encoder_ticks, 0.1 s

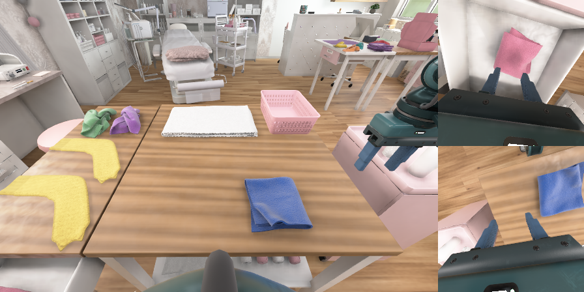R joints 78 73 -60 112 -87 109 -141, 392 -359 990, 0 0 -100, 1 100 0, 60. L joints 96 130 -114 121 76 -76 -6, 152 529 803, 1 0 -100, -1 100 0, 45. Torso joints 341. Base. Head 0 40. Camera 114 0 1279, 77 0 -64, 0 -100 0
2932,2876,1366,3319,1062,3283,443,60,3143,3530,752,3427,2917,1187,1980,45,341,0,0,2048,2049,2504

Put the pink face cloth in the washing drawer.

2932,2875,1366,3319,1062,3284,443,60,3168,3504,685,3377,2894,1232,1971,45,341,0,0,2048,2049,2504
